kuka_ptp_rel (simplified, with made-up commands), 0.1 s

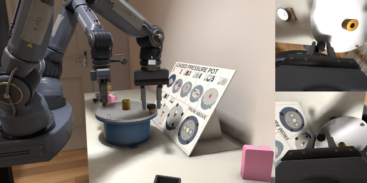R joints 3 28 12 100 -30 59 -58, 464 -198 132, 0 0 -100, -99 13 0, 38. L joints -36 37 16 108 -27 56 74, 313 -61 132, 0 0 -100, 7 -100 0, 38. Torso joints 465. Base. Camera 288 -844 327, 19 96 -21, 98 -20 -3

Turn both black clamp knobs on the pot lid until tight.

R: PTP_REL {A1 1.73, A2 0.06, A3 2.33, A4 0.17, A5 -1.02, A6 0.30, A7 -11.03}
L: PTP_REL {A1 -2.36, A2 -0.38, A3 -3.01, A4 0.03, A5 2.03, A6 -0.56, A7 10.43}
